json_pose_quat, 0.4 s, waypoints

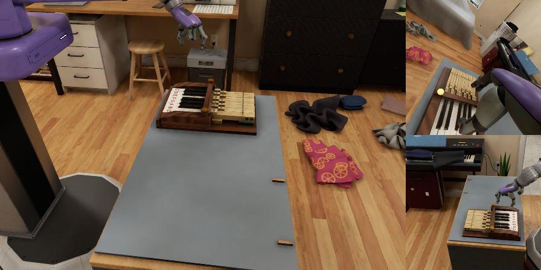R 531 305 260, 0 0 -100, 94 -33 0, 70, tips 15 5 122, 24 90 123, 6 90 123, -8 31 78, -18 32 70. Base. Camera 699 -758 663, -9 79 -61, 99 12 0
{"arm": {"position": [0.531, 0.305, 0.260], "rotation": [0.001, -0.815, -0.579, 0.000], "gripper": 0.070, "thumb": [0.015, 0.005, 0.122], "index": [0.024, 0.090, 0.123], "middle": [0.006, 0.090, 0.123], "ring": [-0.008, 0.031, 0.078], "little": [-0.018, 0.032, 0.070]}, "base": [0.000, 0.000, 0.000]}

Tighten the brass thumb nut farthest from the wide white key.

{"done": true}
